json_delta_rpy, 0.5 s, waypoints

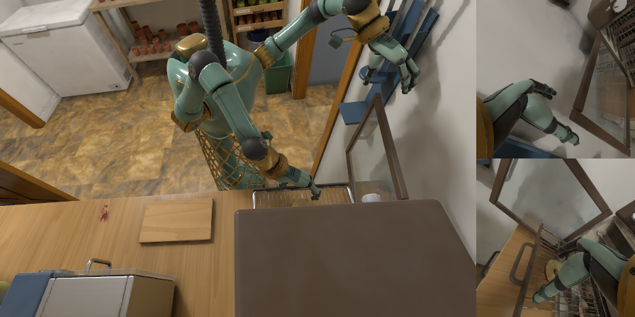R 469 -138 144, 5 2 -100, 92 38 5, 80, tips 12 -7 104, 18 86 105, 3 85 105. L 495 160 304, 26 -2 -97, -96 7 -26, 80, tips 13 7 104, 18 -85 105, 3 -86 105. Camera 572 -373 691, -45 31 -83, 71 69 -13

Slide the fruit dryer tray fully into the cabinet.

{"right": {"position": {"x": -79.2, "y": 49.6, "z": -12.1}, "rotation": {"roll": 1.5, "pitch": -3.8, "yaw": 1.6}, "thumb": {"thumb_x": 0.1, "thumb_y": 0.1, "thumb_z": 0.2}, "index": {"index_x": -0.1, "index_y": -0.9, "index_z": -0.2}, "middle": {"middle_x": 0.1, "middle_y": -0.1, "middle_z": -0.1}}, "left": {"position": {"x": -1.0, "y": 0.9, "z": 0.2}, "rotation": {"roll": 0.1, "pitch": 0.2, "yaw": 0.1}, "thumb": {"thumb_x": 0.2, "thumb_y": -0.4, "thumb_z": 0.4}, "index": {"index_x": -0.1, "index_y": -0.1, "index_z": 0.0}}}
